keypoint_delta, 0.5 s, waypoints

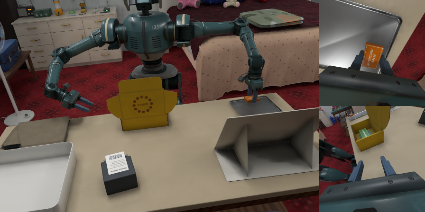R -422 696 1219, 88 47 -13, -15 1 -99, 50. L 446 752 1297, 0 100 -1, -17 1 98, 44. Base. Camera 1593, -4 51 86, 100 8 0

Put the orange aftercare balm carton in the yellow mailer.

R500500500 L500480500500500495498500504 B500500500
